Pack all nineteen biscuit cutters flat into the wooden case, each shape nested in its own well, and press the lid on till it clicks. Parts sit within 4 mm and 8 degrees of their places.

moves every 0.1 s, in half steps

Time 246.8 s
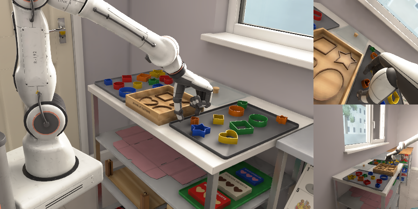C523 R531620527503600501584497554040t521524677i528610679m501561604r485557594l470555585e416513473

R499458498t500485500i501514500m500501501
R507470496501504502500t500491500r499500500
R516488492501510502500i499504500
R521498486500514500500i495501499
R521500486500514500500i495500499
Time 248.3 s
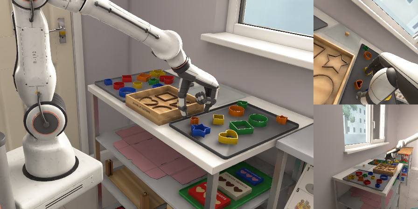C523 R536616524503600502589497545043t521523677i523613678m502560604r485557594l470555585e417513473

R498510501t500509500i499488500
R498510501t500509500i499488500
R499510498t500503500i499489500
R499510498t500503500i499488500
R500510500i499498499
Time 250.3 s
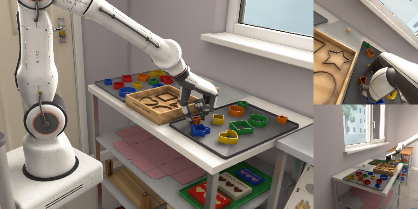C523 R536623524503600501590497544010t522547674i524598677m505560599r486557590l470556581e420513474

Ri498505501
Rt500497501i499501500m502502505r500500503l500499502
Rt500505499i499491499m501501498r500501497l500501497
Rt500499501i499500500m501501502r500500501l500500501
Rt500499501i499497500
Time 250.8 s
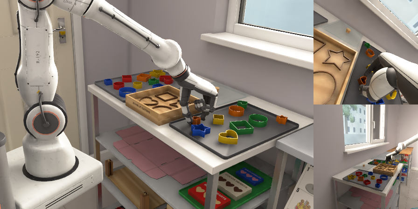C523 R536623524503600501590497544017t522543676i522602678m508561603r486557592l469556583e420513474

Rt499497501i499493500
Ri500499500l501500500
Rt500505499i500496499m500501498r500501497l501500498
Rt500500501i500497500m500501501r500500499l501500500
Rt500499500i499497500
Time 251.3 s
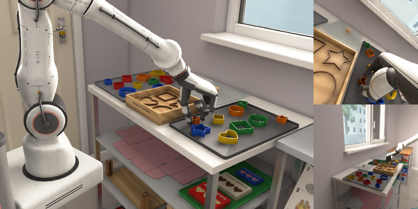C523 R536623524503600501590497544015t521543677i522597678m508562604r486557593l470555584e420513474

Ri499498501r500500501
Rt500499500i499496500m501500501r500500501
hold
Rt500501500i500498499
Rt501506499i501495499m500500498r500500498l500500498
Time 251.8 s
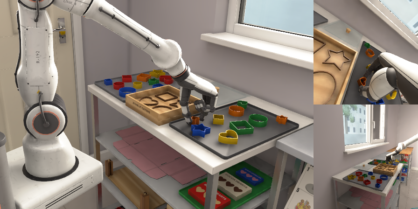C523 R536623524503600501590497544015t521542677i522594678m509562606r486557594l470555585e420513474

Rt501508498i501494498m500499495r500500496l501500496
R500496500i500494499r500500496
R500486500t500505499m500500495r500500496l501501496
R500474500m500500495r500500496l501501496
R499462498r500501496
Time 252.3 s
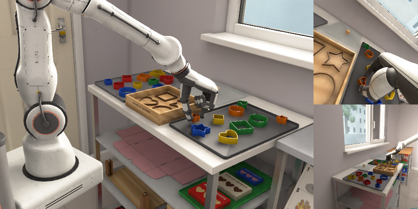C523 R536619524503600501590497544012t521543676i522593678m509561598r486557587l470556579e419513474

R499452498m500500496r500501496l500501497
R500462500m500500496r500501496l500501497
R498482501
Rm500501497r499501497l500501498
hold
Rm500502498r499502499l500501499
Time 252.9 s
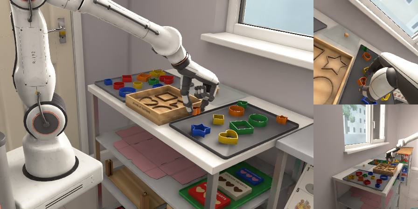C523 R536613524503600501590497544013t521543676i521593678m509562592r486558582l469558574e416513473

R500492500
R500482500
R495476503500494500500
R485480512500484500500
R473486524500472500500
